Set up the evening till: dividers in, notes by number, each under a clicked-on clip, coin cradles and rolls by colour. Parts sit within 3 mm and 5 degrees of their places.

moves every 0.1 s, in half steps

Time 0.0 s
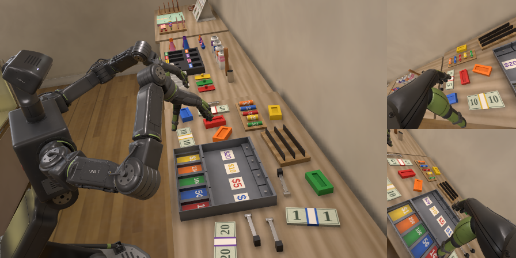C532 R480641485500600500587500549096t515488623i521606624m504606625r487607622l472604602e450632407 L461652574500600501413500451096t515512623i521394624m504394625r487393622l472396602e381634602

R496498501 L496498501
R496492501 L496494501
R496480501e501484502 L496482501e502484499
R498464501e500466500 L498464501e502466499
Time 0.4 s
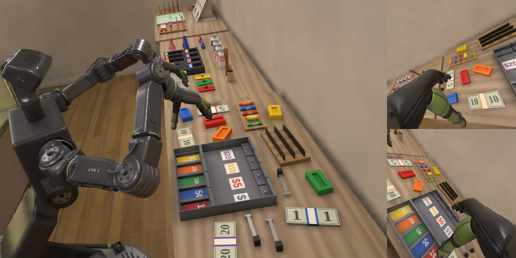C532 R480639485499600500587500549096t515488623i521606624m504606625r487607622l472604602e450631408 L461651575500600501413500451096t515512623i521394624m504394625r487393622l472396602e381633602

R496452501e500454500 L498450501e502454499
R496444501e501452504 L496444501e501450497
R496450501e501456504 L496450501e501456497
R496458501e501462502 L496458499e502462499
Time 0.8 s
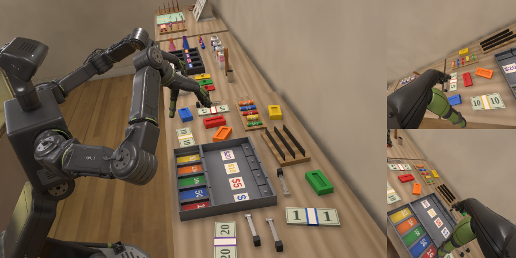C532 R480627485500600500587500549096t515488623i521606624m504606625r487607622l472604602e450620408 L461639575500600501413500451096t515512623i521394624m504394625r487393622l472396602e381623601

R497460499e500462500 L497460499e502462499
R497456499e501460502 L498458501e502460499
R496456501e501460502 L496458501e500460500
R496462501e501464502 L496462501e500464500
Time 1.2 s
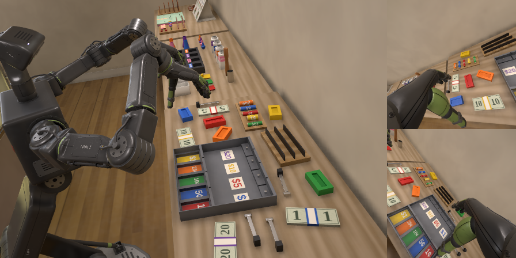C532 R480619485500600500587500549096t515488623i521606624m504606625r487607622l472604602e450612408 L461630574500600501413500451096t515512623i521394624m504394625r487393622l472396602e381614601

R496474501e499470496 L496474501e501472502
Le501486502
hold
hold
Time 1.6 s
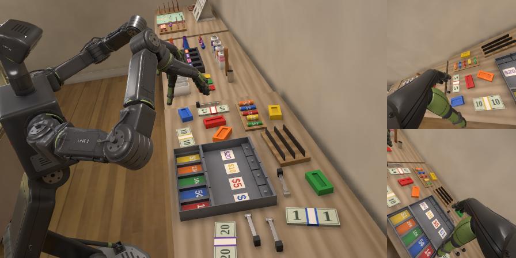C532 R481617485500600500587500549096t515488623i521606624m504606625r487607622l472604602e449608407 L461628574500600501413500451096t515512623i521394624m504394625r487393622l472396602e381610602

hold
hold
hold
R496496501 Lr500504501
Li501500500m501500500r500524499l501512505
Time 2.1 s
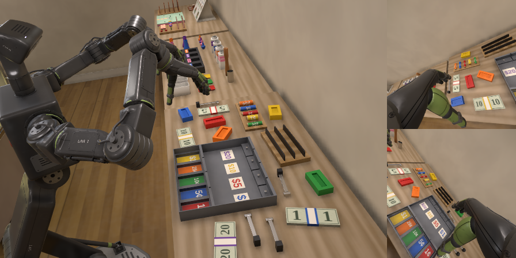C532 R480617485500600500587500549096t515488623i521606624m504606625r487607622l472604602e449608407 L461628574500600501413500451096t515512623i521394624m504394625r487394622l472396602e381610602

Li502500500m502500500r501558481l504543504
Li502500500r502560455l507563481
Lr503539449l506551456
Ll503523456
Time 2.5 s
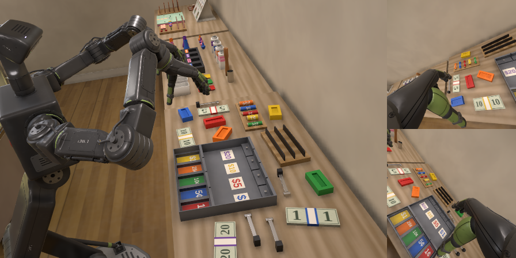C532 R480617485500600500587500549096t515488623i521606624m504606625r487607622l472604602e449608407 L461628574500600501413500451096t515512623i523395624m506394625r489456591l477451597e381610602

Lr501501488
Lr500500497l500499494
L498500501t500492501i501511501m500508500r500499496l500499497
L501508502t500488501i501515501m500512500
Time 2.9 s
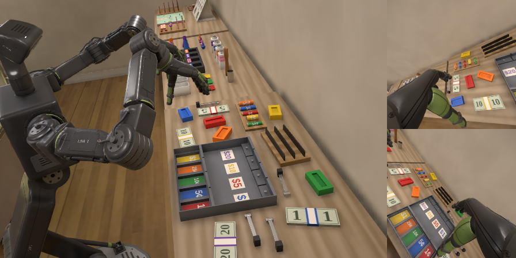C532 R480617485500600500587500549096t515488623i521606624m504606625r487607622l472604602e449608407 L461628574500600501413500451096t515511623i523397625m506395625r490460568l479462562e381610602

L504518505499502498500t500486501i500514500m500512500
L505524507t500488500i500511500m500512500
L507528508502504499500t500487500i500512500m500512500
L512538509501504497500t500487500i500513500m500512500
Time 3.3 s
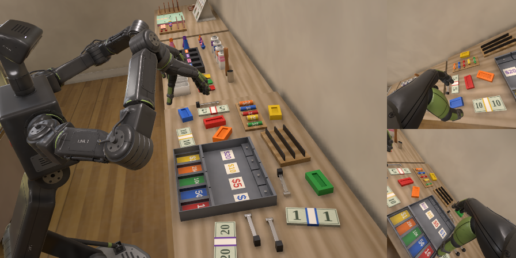C532 R480617485500600500587500549096t515488623i521606624m504606625r487607622l472604602e449608407 L463634576500600501412501453065t515494624i524415625m506412625r490460566l478461560e381614602

L514544510501504497500t500488500i500512500m500512500
L517550511501506497500t500489500i500512500m500512500
L519552512501506497500t500490500i500512500m500512500
L517556513501504497500t500491500i500505500m500512500
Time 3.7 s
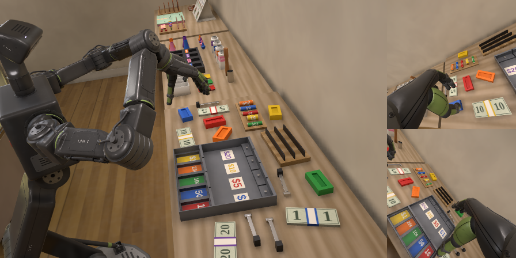C532 R480617485500600500587500549096t515488623i521606624m504606625r487607622l472604602e449608407 L468644578502600502410502456036t515480624i524431625m506427625r490460566l478461560e381620603

L517558511501506496500t500491500i500505500m500505500
L519556512501506496500t500497500m500505500e498528501
L519556512501506497500t500496500e501524497
L517556513501506497500t500494499i499504499m500505499l501500499
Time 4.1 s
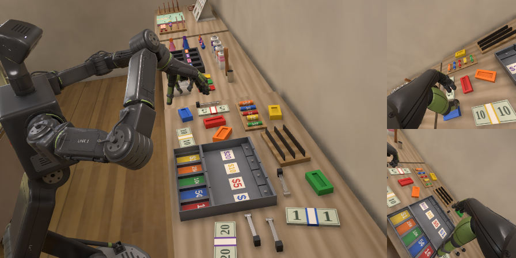C532 R480616485500600500587500549096t515488623i521606624m504606625r487607622l472604602e449608407 L473657580504600503408504460023t515473625i524436625m506435626r490460566l478461560e381626603

L517556513501506497500t500499500i500501500m500501500l501500500
L519556512501504496500t500499500i500499500
L519556510501504496500t500501500
L519554510501506496500i500499500
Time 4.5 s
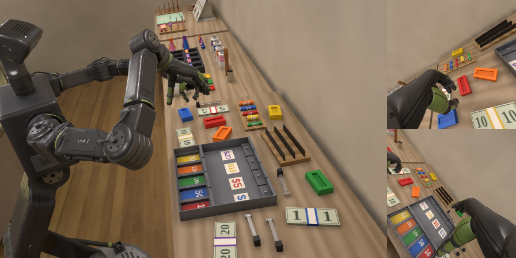C532 R480617485500600500587500549096t515488623i521606624m504606625r487607622l472604602e449608407 L477669583505600503407506464019t515470624i524436625m506436625r490460566l479461560e381633602

L517552511501506497500
L515550512501504497500
L514544510501504497500
L512538509499504498500
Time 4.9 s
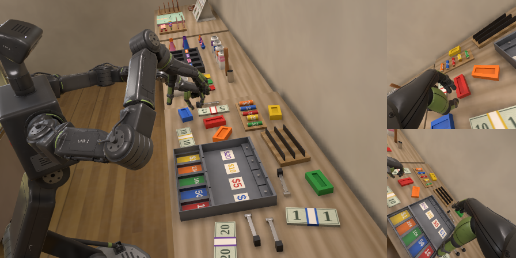C532 R480617485500600500587500549096t515488623i521606624m504606625r487607622l472604602e449608407 L482681585507600503406508468020t515470624i524436625m506436625r490460566l479461560e382639600

L509530507499504498500e506506494
L506522506e504504494
L504514505501502497500
L501506502
